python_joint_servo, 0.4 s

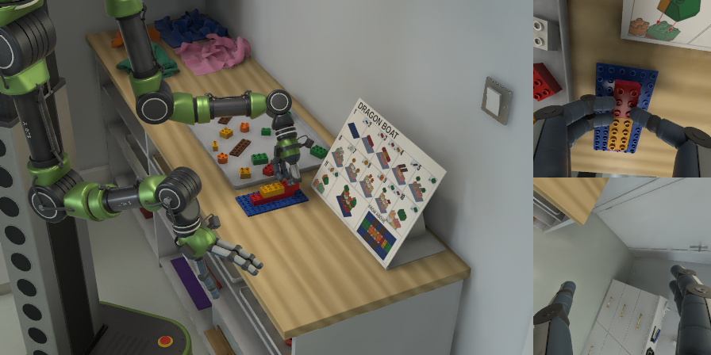R joints 6 0 116 0 -107 -1, 561 -267 973, 75 -7 -66, 66 -5 75, 126, tips 0 -75 146, 12 74 147, -12 74 147. L joints 28 2 88 39 -79 105, 478 351 805, -2 -3 -100, 73 -69 1, 17, tips 0 18 128, 12 -16 129, -12 -17 131. Torso joints 697. Base. Camera 1056 -1452 2106, -28 78 -56, 94 33 0
right.servo_j([0.099, -0.009, 2.018, -0.003, -1.859, -0.017])
right.gripper.move(0.126)
right.move_thumb(0.000, -0.075, 0.146)
right.move_index(0.012, 0.074, 0.147)
right.move_middle(-0.012, 0.074, 0.147)
left.servo_j([0.489, 0.038, 1.536, 0.686, -1.386, 1.840])
left.gripper.move(0.017)
left.move_thumb(0.000, 0.018, 0.128)
left.move_index(0.012, -0.016, 0.129)
left.move_middle(-0.012, -0.017, 0.131)
torso.move(0.697)
base.move(0.000, 0.000, 0.000)

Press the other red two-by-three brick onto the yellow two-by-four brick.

right.servo_j([0.099, -0.010, 2.020, -0.004, -1.858, -0.017])
left.servo_j([0.498, 0.029, 1.623, 0.678, -1.449, 1.890])
left.gripper.move(0.025)
left.move_thumb(0.000, 0.022, 0.129)
left.move_index(0.012, -0.020, 0.130)
left.move_middle(-0.012, -0.021, 0.131)
base.move(0.000, 0.000, -0.001)
